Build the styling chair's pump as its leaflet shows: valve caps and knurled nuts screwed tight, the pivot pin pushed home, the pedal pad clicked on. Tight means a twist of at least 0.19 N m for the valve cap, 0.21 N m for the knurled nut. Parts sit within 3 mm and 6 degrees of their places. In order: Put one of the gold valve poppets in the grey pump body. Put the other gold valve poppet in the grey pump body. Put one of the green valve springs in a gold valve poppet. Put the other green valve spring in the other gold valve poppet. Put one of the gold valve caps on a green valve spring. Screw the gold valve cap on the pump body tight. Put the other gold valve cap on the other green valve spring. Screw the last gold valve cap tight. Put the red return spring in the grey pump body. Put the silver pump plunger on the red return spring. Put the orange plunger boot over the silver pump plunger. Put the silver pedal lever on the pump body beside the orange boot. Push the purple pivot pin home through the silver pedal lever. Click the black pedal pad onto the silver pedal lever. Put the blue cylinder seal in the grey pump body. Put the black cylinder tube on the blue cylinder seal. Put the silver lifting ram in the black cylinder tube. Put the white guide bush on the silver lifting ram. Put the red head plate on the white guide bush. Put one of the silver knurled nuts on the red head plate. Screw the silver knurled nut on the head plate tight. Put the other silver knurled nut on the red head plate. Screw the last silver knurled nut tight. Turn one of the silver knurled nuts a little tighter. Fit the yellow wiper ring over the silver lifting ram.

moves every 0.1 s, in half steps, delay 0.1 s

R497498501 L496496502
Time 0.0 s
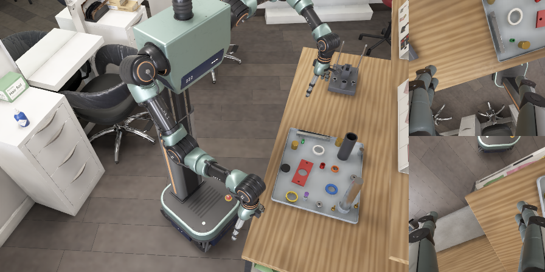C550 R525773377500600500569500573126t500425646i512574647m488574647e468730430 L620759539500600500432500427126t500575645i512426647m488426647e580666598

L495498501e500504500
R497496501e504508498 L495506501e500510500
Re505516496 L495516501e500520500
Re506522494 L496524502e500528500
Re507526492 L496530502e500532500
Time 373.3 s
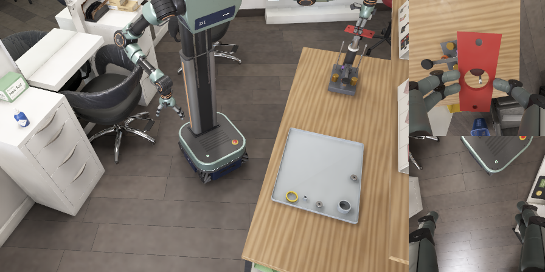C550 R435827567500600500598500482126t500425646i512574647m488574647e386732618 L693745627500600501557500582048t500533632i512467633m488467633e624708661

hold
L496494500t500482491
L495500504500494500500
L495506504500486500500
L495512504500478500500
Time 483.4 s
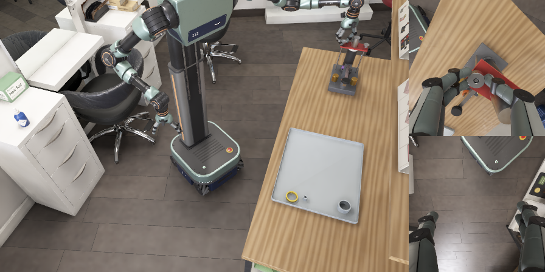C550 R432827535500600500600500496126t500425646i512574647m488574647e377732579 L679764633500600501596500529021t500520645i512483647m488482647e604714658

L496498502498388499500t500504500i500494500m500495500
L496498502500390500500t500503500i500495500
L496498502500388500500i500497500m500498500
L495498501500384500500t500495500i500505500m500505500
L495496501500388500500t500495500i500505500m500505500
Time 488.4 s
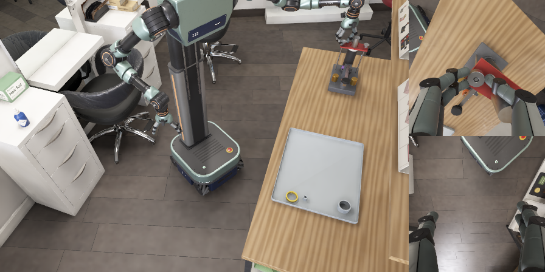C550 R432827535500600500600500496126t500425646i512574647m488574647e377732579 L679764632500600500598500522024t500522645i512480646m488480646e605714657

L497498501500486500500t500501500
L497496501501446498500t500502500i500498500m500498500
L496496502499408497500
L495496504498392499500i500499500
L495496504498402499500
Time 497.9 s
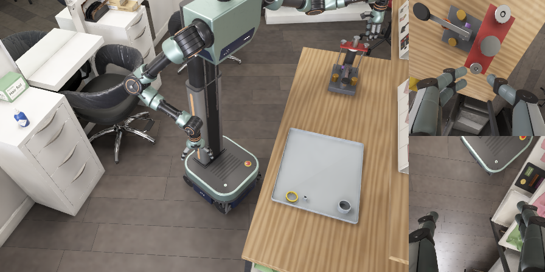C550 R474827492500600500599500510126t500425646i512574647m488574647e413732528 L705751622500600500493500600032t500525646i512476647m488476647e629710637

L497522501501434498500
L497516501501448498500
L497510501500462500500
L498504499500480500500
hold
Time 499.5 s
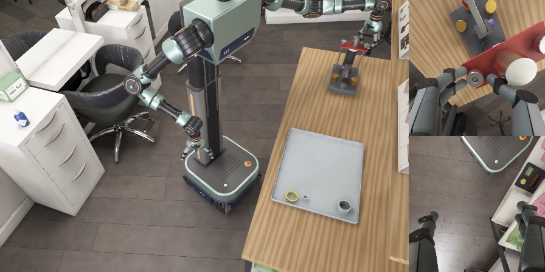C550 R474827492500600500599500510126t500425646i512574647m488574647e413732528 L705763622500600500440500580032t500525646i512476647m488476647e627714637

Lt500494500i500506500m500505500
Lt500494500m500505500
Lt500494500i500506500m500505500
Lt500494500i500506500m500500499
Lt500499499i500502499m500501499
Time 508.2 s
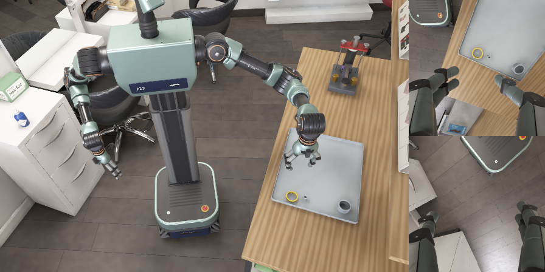C550 R362827478500600500582500443126t500425646i512574647m488574647e339732545 L580757426500600500600500503059t500539645i512463647m488462646e574718503

hold
hold
hold
hold
hold
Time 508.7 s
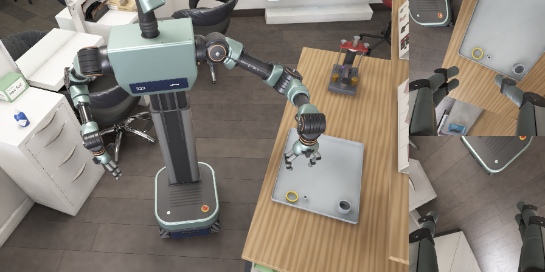C550 R362827478500600500582500443126t500425646i512574647m488574647e339732544 L579757426500600500600500503059t500539645i512463647m488462646e574718503

L501514503500508500500
L499534502500516500500
L497554501500524500500
L499568502500530500500
L502574501500534500500
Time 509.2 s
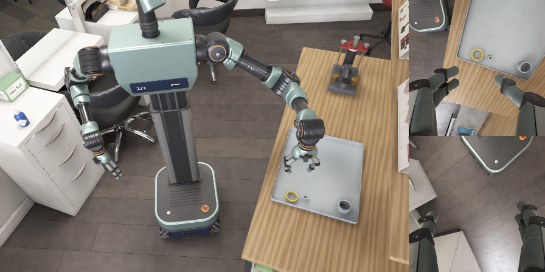C550 R362827478500600500582500443126t500425646i512574647m488574647e339732544 L580766426500600500599500489059t500539645i512463647m488462646e572722503

L502580501500536500500
L500580500498536499500
L500582500498536499500
L501580503499536497500
L500580500499538497500
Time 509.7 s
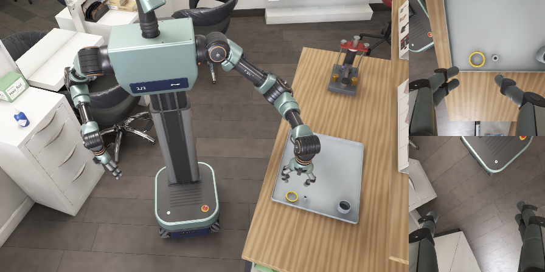C550 R362827478500600500582500443126t500425646i512574647m488574647e339732544 L580788426499600500591501457059t500539645i512463647m488462646e565732504

L500578500498536499500
L500570500500532500500
L501556503500526500500
L500538500498518499500
L499518502
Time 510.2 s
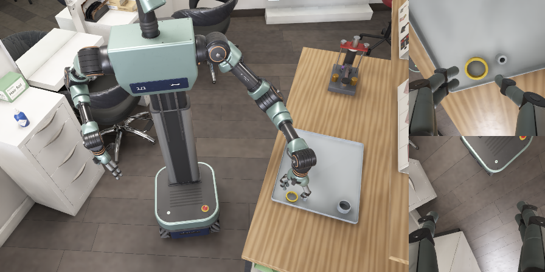C550 R362827478500600500582500443126t500425646i512574647m488574647e339732544 L581807426499600500574501433059t500539645i512463647m488462646e557740501

hold
L499498502500500500500
hold
L499498502
L499500502
L499514502501500498500
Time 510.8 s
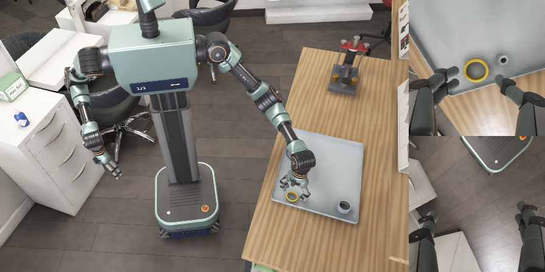C550 R362827478500600500582500443126t500425646i512574647m488574647e339732544 L580808426499600500573500431059t500539645i512463647m488462646e556741501

L499530502
L499534502
L499528502
L500514500
hold
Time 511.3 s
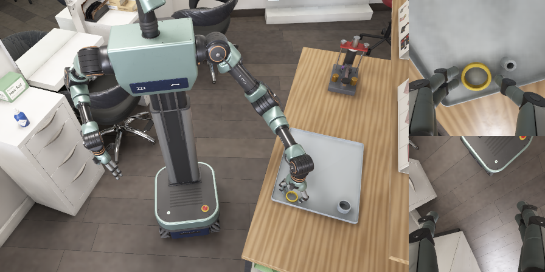C550 R362827478500600500582500443126t500425646i512574647m488574647e339732544 L580816426500600500573500431059t500539645i512463647m488462646e553743499

L499498502
Lt500496500i500504500m500504500
Lt500495500i500505500m500505500
L499500502t500495500i500505500
Lt500499500i500501500m500501500
Lt500496500i500503500m500503500
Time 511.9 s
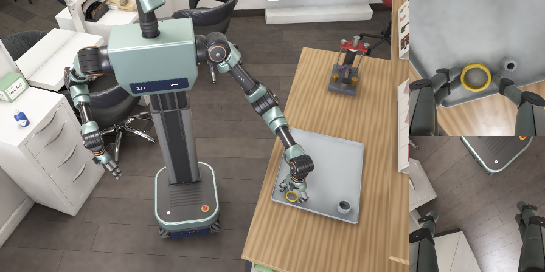C550 R362827478500600500582500443126t500425646i512574647m488574647e339732544 L580816426500600500573500431051t500534646i512466647m488466646e553743499

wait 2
Lt500497499i500504499m500503499
Lt500497499i500504499
Lm500503500
Lt500499500i500501500m500501500
hold
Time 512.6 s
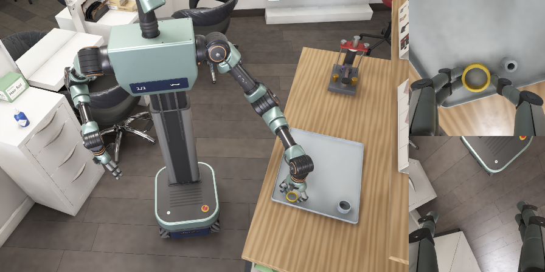C550 R362827478500600500582500443126t500425646i512574647m488574647e339732544 L580816426500600500573500431043t500530645i512470646m488469646e553743499

Li500501500
hold
hold
L499478502
L496452502500498500500
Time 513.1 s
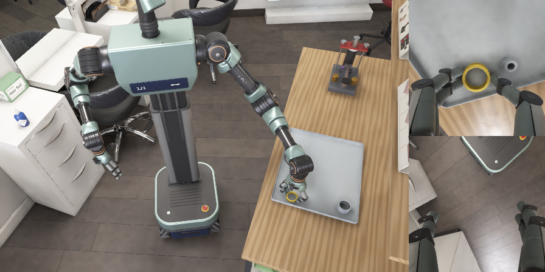C550 R362827478500600500582500443126t500425646i512574647m488574647e339732544 L580816426500600500573500431043t500530645i512470646m488470646e553743499

L490426506500488500500
L482412511500480500500t500501500
L477398512500474500500
L477394512500472500500
L475388511500472500500i500499500
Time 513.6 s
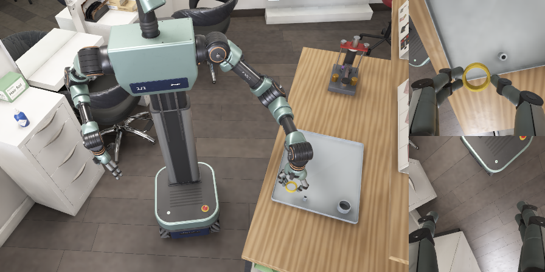C550 R362827478500600500582500443126t500425646i512574647m488574647e339732544 L577794427501600500583499444044t500531645i512470646m488470646e560738505

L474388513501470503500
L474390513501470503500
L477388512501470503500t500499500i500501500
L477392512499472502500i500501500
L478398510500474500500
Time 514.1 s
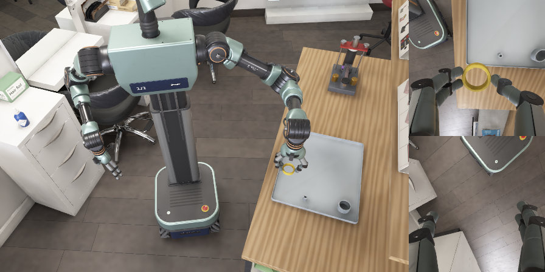C550 R362827478500600500582500443126t500425646i512574647m488574647e339732544 L570764430500600500595500468044t500531645i512470646m488470646e573722508

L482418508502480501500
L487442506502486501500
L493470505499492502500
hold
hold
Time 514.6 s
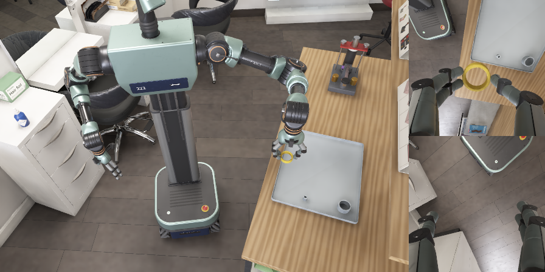C550 R362827478500600500582500443126t500425646i512574647m488574647e339732544 L567749432500600500598500482043t500531645i512470646m488470646e578711508

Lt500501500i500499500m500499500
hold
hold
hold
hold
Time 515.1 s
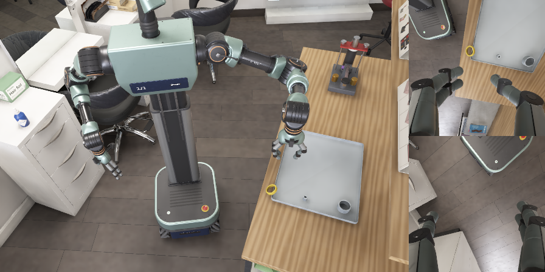C550 R362827478500600500582500443126t500425646i512574647m488574647e339732544 L567749432500600500598500482045t500532645i512470646m488469646e578711508

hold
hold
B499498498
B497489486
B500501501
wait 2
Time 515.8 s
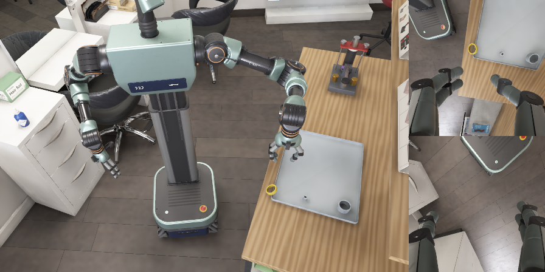C550 R360827479500600500582500442126t500425646i512574647m488574647e338732546 L564749431500600500598500481045t500532645i512470646m488469646e577711507

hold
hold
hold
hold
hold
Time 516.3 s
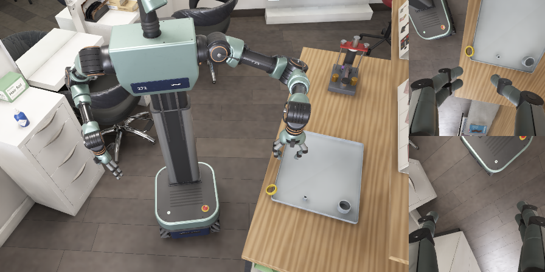C550 R363827478500600500582500443126t500425646i512574647m488574647e339732544 L567749432500600500598500482045t500532645i512470646m488469646e578711508

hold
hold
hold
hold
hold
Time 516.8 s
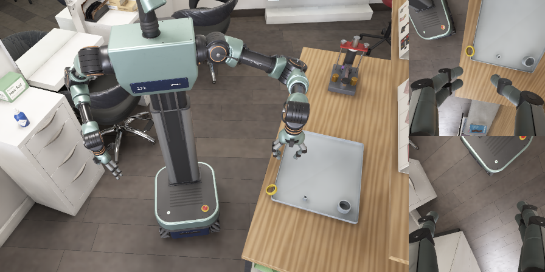C550 R363827478500600500582500443126t500425646i512574647m488574647e339732545 L567749432500600500598500482045t500532645i512470646m488469646e578711508

hold
hold
L499516502500512500500t500507500i500493500m500493500
L499536502500528500500
L499558502500544500500
